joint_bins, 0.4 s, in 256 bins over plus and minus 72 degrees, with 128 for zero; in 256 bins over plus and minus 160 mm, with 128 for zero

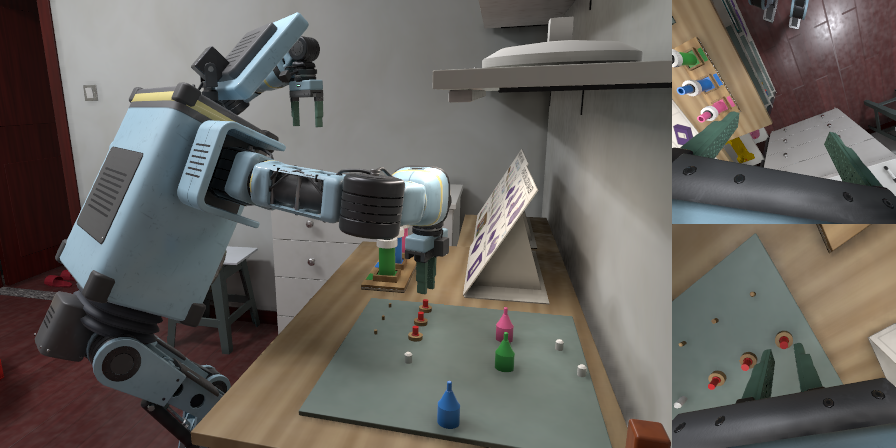R joints 95 85 -72 117 85 -84 106, 404 -442 68, 0 1 -100, 96 28 0, 26. L joints 146 24 -76 84 113 -115 68, 484 120 402, 0 0 -100, 0 100 0, 110. Torso joints 355. Base. Camera -384 -1179 476, 58 78 -24, 80 -60 -3

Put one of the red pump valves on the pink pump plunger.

127 128 127 128 127 129 128 61 128 128 128 128 128 128 128 255 128 128 128 128
